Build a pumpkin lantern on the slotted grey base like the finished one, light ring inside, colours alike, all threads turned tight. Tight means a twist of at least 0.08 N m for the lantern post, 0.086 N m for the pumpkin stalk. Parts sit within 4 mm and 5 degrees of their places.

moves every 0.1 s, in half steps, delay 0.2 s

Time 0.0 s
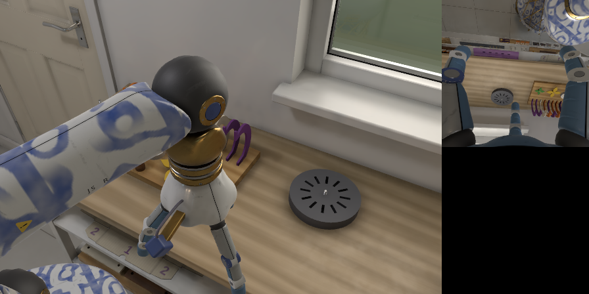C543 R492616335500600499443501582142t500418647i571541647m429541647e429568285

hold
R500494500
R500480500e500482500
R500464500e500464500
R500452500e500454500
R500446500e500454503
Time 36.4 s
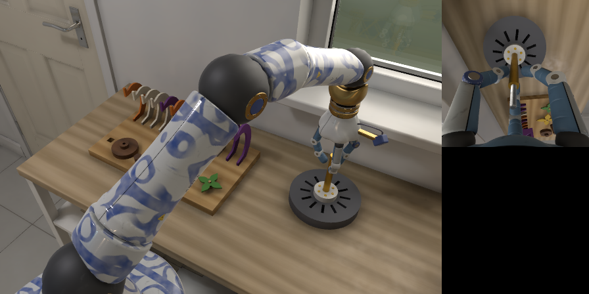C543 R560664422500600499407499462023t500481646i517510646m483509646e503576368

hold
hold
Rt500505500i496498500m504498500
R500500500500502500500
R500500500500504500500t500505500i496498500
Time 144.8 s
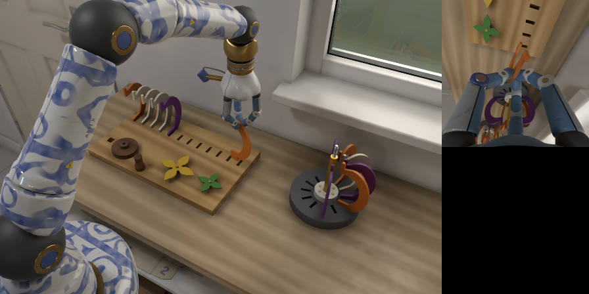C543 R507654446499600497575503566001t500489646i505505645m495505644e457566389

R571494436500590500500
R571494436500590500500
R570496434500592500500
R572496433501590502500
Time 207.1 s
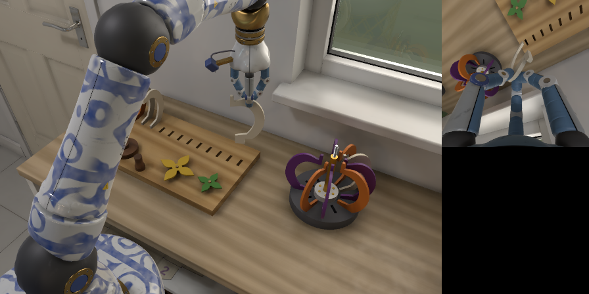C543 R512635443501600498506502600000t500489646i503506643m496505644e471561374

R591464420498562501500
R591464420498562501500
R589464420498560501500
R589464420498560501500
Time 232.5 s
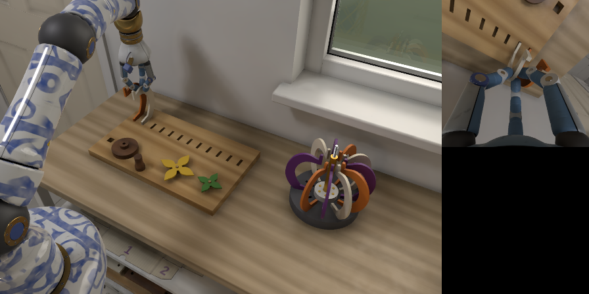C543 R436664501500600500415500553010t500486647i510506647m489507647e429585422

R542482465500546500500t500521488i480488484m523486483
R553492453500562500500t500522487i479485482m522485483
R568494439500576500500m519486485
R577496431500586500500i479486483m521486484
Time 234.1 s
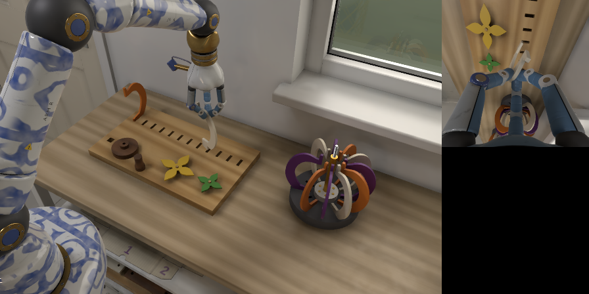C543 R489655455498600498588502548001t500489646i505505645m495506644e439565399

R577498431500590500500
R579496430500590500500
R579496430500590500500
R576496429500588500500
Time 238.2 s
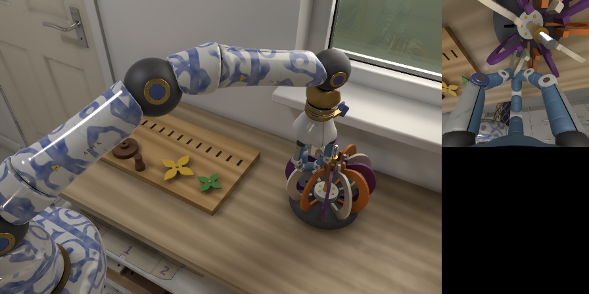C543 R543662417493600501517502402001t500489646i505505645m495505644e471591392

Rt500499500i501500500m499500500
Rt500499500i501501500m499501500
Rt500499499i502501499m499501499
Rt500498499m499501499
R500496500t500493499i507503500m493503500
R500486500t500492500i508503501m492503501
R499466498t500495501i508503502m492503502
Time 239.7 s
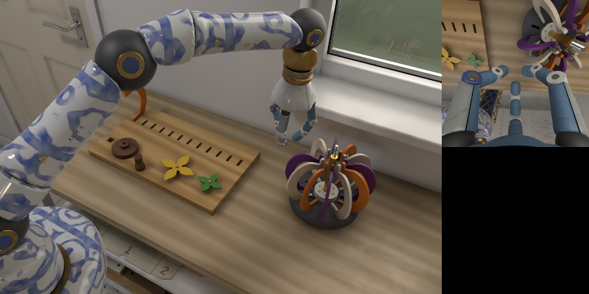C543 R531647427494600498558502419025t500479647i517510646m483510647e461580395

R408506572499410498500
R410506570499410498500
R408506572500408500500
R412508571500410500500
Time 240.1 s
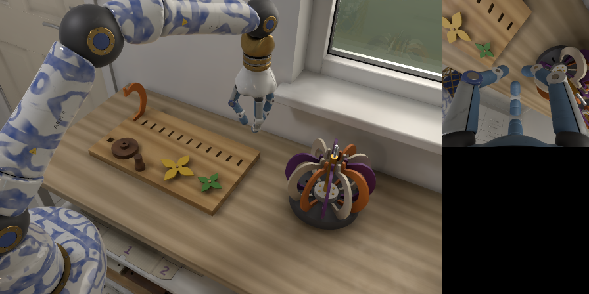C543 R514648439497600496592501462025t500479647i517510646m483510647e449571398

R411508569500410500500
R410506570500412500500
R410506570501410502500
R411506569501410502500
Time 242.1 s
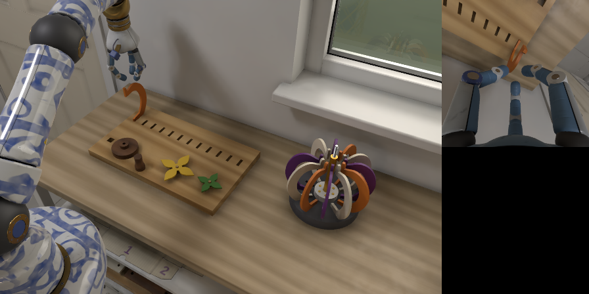C543 R429658505501600500415501552025t500479647i517510646m483510647e423586424

hold
R500502500t500503500i498499500m502499500
R503516501500502500500t500505500i496498500m504498500
R506530501t500505500m504497500
R504534500t500505500i496498500m504497500
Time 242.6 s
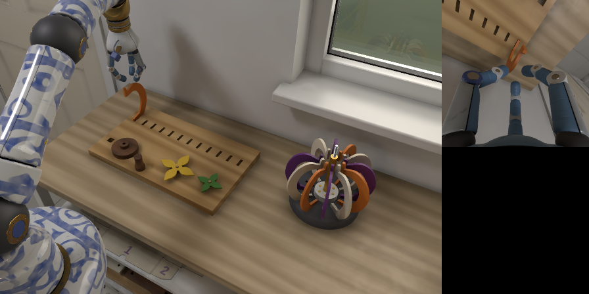C543 R429658506500600500414500552024t500480647i517510646m483510647e423587424

R502530499t500505500i496497500m504497500
R499518498t500505500i496497500m505498500
Ri496497500m505498500
Rt500500499i496497500m500500499
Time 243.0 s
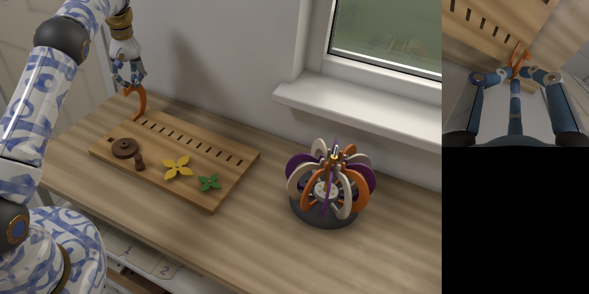C543 R429664506500600500415500553014t500485647i513508646m487507647e424588425

R500496500i495497499m499500499
R500476500t500500499i495496499
R500454500t500507497i495496496m507495497
R500442500t500516492i487491490m517490490
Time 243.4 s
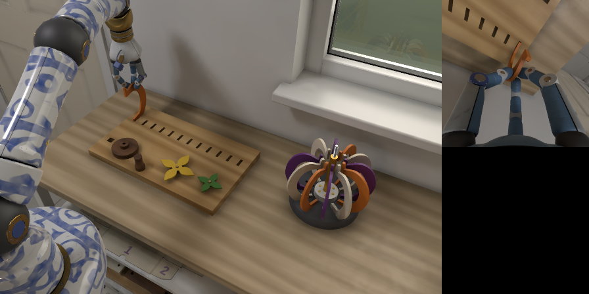C543 R429665506500600500415500553009t500487647i510506647m490507647e424589425

R500446500t500522488i479487483m524485483
R500466500t500523487i478485482
Ri480485483m517486486
Rt500521488i479485482m519486484
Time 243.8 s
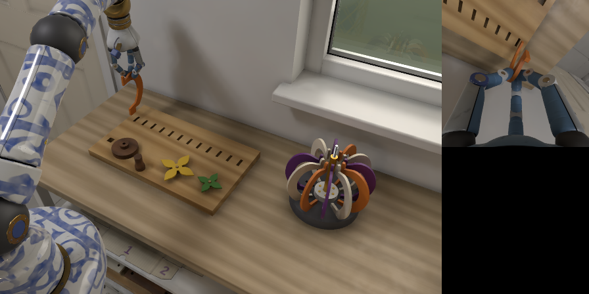C543 R429656506500600500415500552002t500488646i505505645m495505644e423587424

Rt500520488
B500499500
B500492500
Ri478486482 B500480500
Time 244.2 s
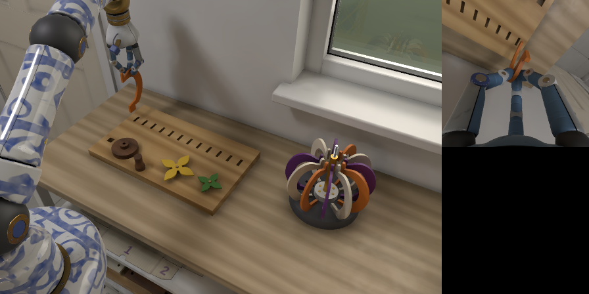C543 R429654506500600500415500552001t500489646i505505645m496505644e423587424

B501465500
B501454500
B501448500
B500448500
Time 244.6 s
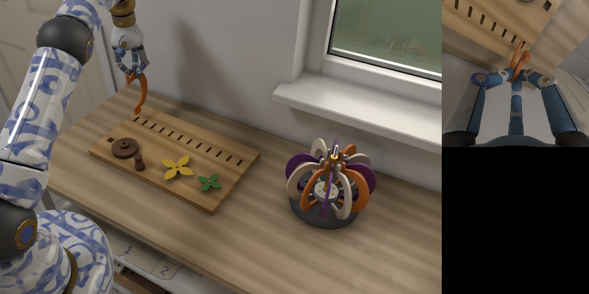C543 R433654503500600500415500552001t500489646i506505645m496505644e430587421

B500452500
B501461500
B501473500
B500487500
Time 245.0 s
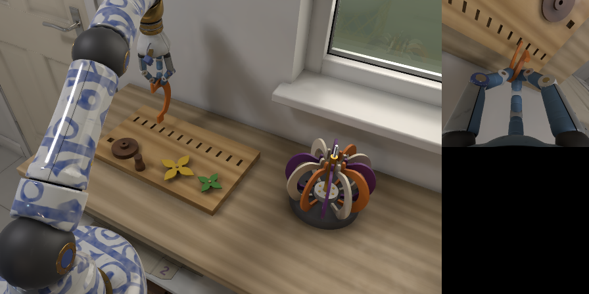C543 R454654491500600500415500552001t500489646i506505645m496505644e448587410

R496500500
hold
hold
hold
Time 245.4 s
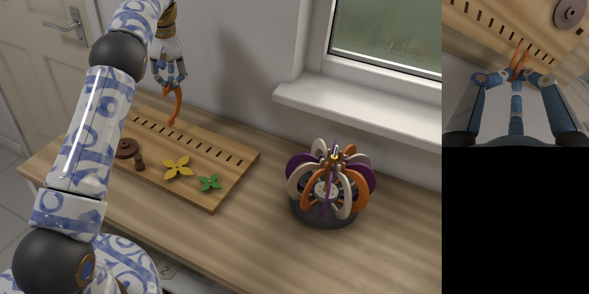C543 R460654488500600500415500552001t500489646i506505645m496505644e454586406

hold
hold
R519500488500488500500
R541500475500474500500
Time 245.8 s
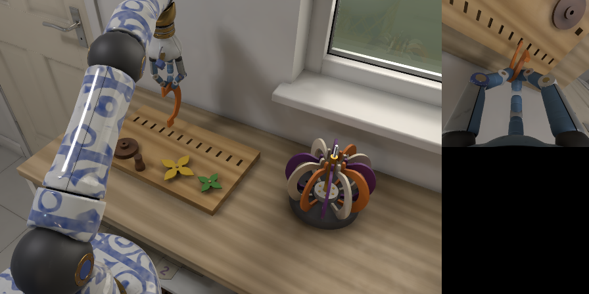C543 R460654488500600500415500552001t500489646i506505645m496505644e454586406

R568498458501456497500
R587498446501442497500
R598498439501434497500
R605498434501432497500
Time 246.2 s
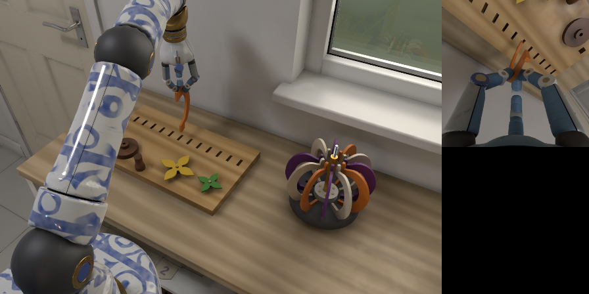C543 R470654482501600501405501532001t500489646i506505645m496505644e459582402

R605498434501432497500
R604498433502430499500
R605498434500430500500
R604498436499434498500
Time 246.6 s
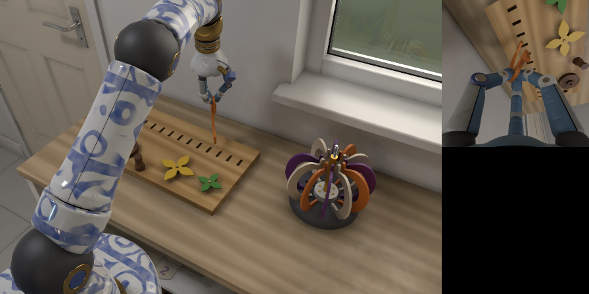C543 R492654469501600503401501483001t500489646i506505645m496505644e471574391

R604500435501442497500
R604500433502452499500
R604500436500466500500
R602500437500478500500
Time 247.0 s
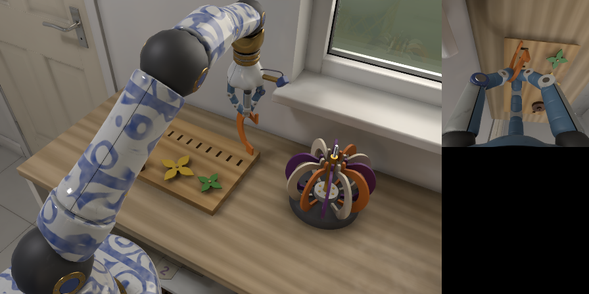C543 R513653455500600504418502442001t500489646i506505645m496505644e482573380

R602500437499488498500
R597500437
R581502449
R561504462
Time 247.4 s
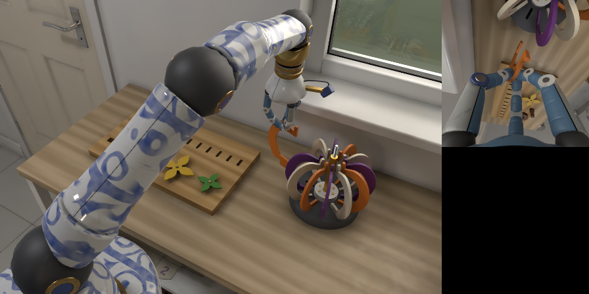C543 R535653442499600505427502431001t500489646i506505645m496505644e492575372

R537514477
R520522487
R508518495
hold
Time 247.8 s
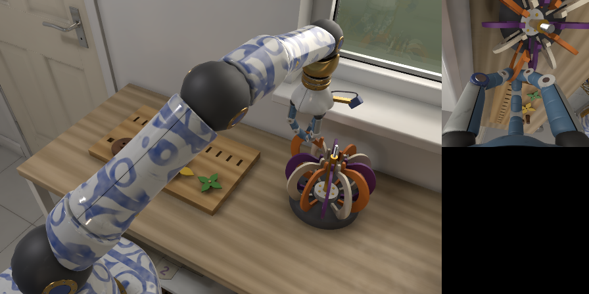C543 R546655435499600505427502431001t500489646i506505645m496505644e497579369

hold
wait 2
R502500499
R505502497500504500500
R506506494500508500500
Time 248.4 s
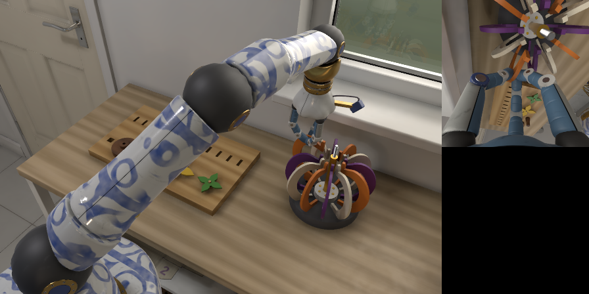C543 R547657435499600505427502431001t500489646i506505645m496505644e498580369

R504506495500508500500
R502508496
R502510499500502500500
R502510499
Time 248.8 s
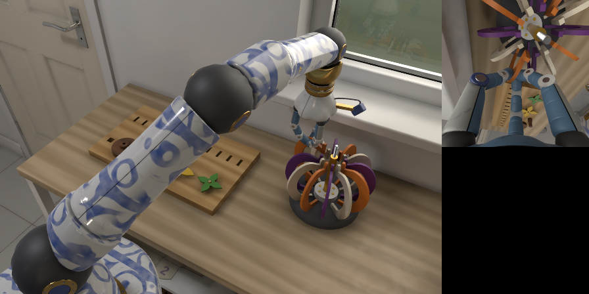C543 R548658434499600505425502434001t500489646i506505645m496505644e498580369

R500510500
R499512498
R499512498
R499510498
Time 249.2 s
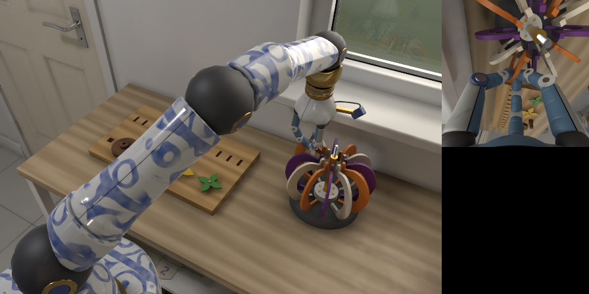C543 R548660434499600505424502435001t500489646i506505645m496505644e499581369

R500510500
R500508500
hold
hold
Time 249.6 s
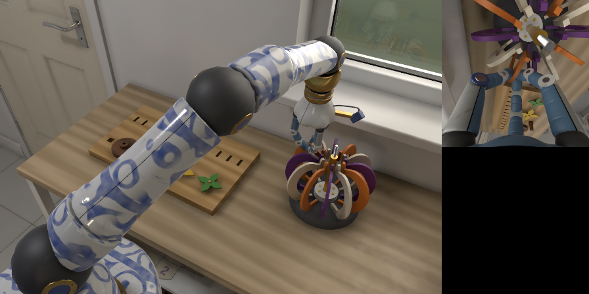C543 R548663434499600505424502435001t500489646i506505645m496505644e499581369

hold
R500500500t500512494i487492491m512492492
Rt500501499i499499499m501499499
Rt500499500i501500500m499500500
Rt500499500i502500500m498500500
Rt500499500i501500500m498500500
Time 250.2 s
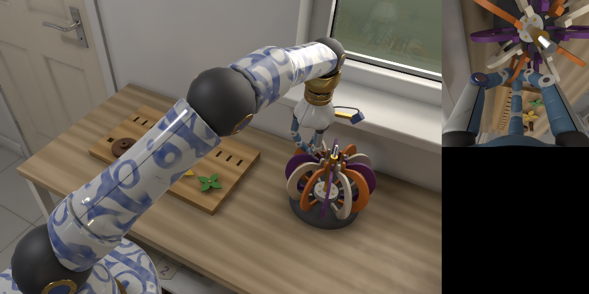C543 R548663434499600505424502435003t500488647i506506645m495506644e499581369

Rt500498500i502501500m498501500
R500496500t500492500i508504500m492503501
R500488500t500485499i513507500m486506501
R500472500t500487500i515507501m484507502
R497460499
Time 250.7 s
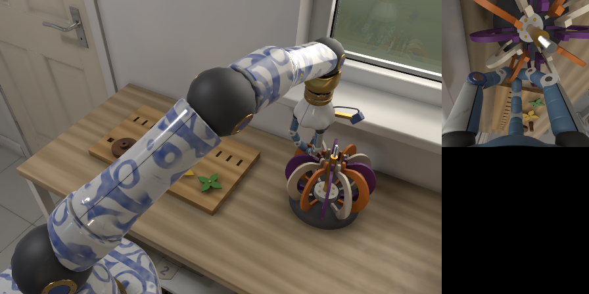C543 R548663434499600504424502435011t500484647i510507646m492508645e499581369

R485464502500498500500m493503501
R470478509
R447496514500494500500
R427508519500492500500
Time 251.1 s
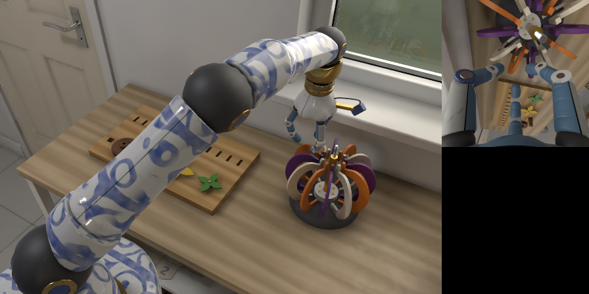C543 R547657434499600505424503435040t500471647i524514647m477514647e497579368

R404516524500490500500
R387520530498488501500
R380522535498488501500
R377522534498488501500
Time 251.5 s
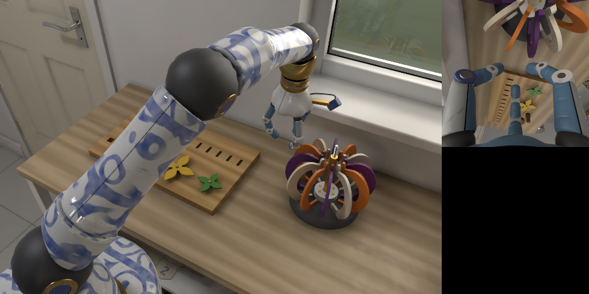C543 R532657438500600505428503431042t500471647i525514647m475514647e492572368

R377522534498488501500
R379524533498486501500
R379524533498486501500
R376522532500488500500
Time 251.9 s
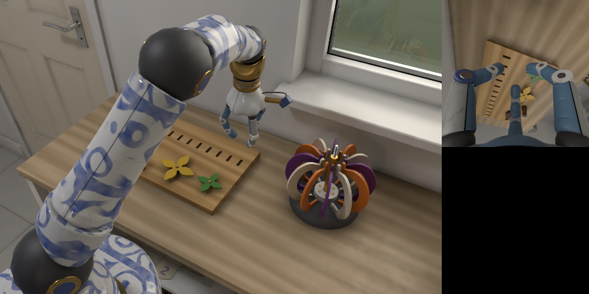C543 R507662444499600503434502425042t500471647i525514647m475515647e483567371

R375522533500488500500
R375522533498488501500
R379524533498486501500
R379524533498486501500
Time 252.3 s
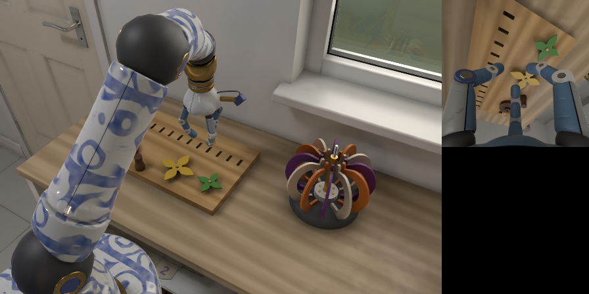C543 R481667451500600502441502419042t500471647i525514647m475515647e475566378

R379522533500488500500
R380522535500488500500
R379522533500488500500
R381522532498488501500
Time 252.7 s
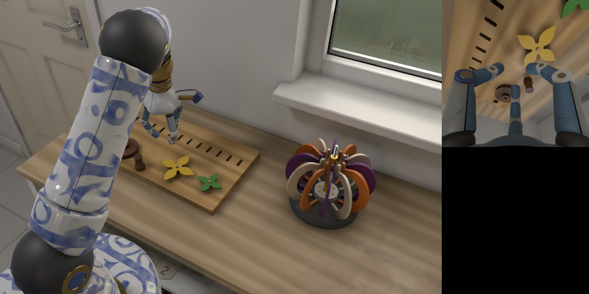C543 R456672457500600501449501414042t500471647i525514647m475515647e467568387

R397518527500488500500
R419516522500490500500
R447520514
R474526507501498502500
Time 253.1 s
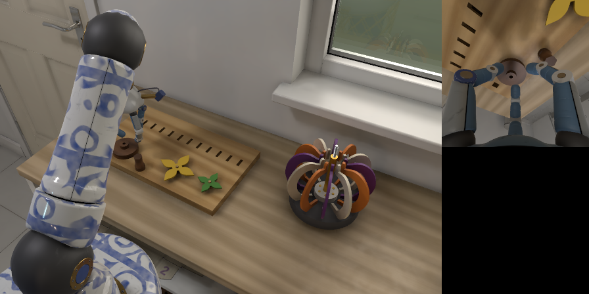C543 R432677464500600500457500410042t500471647i525514647m475515647e457574397

R490518504
hold
hold
hold
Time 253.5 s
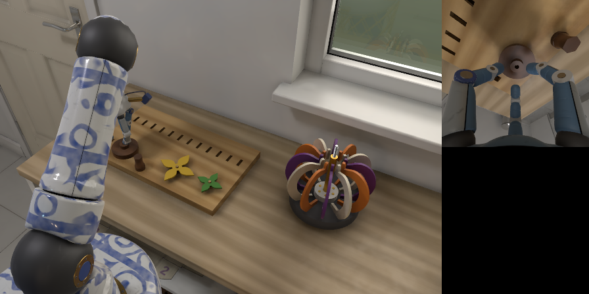C543 R425681466500600500459500409042t500471647i525514647m475515647e453577401

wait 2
R504512495t500503500i497498500m503498500
R507526493t500505500i495497500m505497500
R507534493t500505500
R503532498t500505500i495497500m505497500
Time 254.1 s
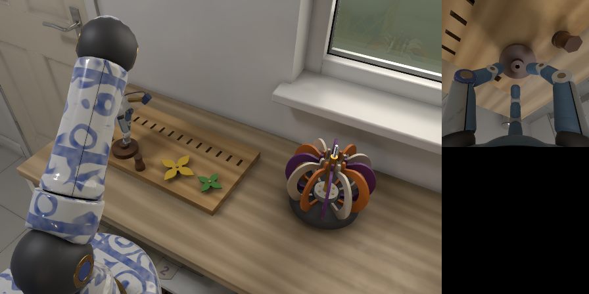C543 R425681466500600500459500409042t500471647i525514647m475514647e453578401

R500520500t500505500i495497500m505497500
Rt500505500i495497500m505497500
Rt500505500i495497500m505497500
Rt500501500i499500500m505497500
